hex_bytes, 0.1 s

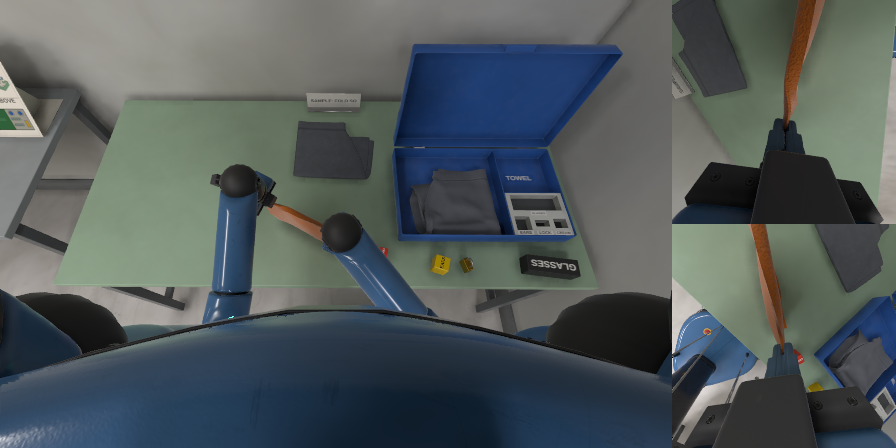R 11 732 294, 0 94 35, 47 -31 83, 3. L -193 731 402, 0 94 35, -46 31 -83, 6. Base. Head 0 66. Camera 967, 0 91 41, 100 0 0

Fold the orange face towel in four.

83E7EA7BB7FA808862FFF7C17B47DA8217F0871EC1800800800800800
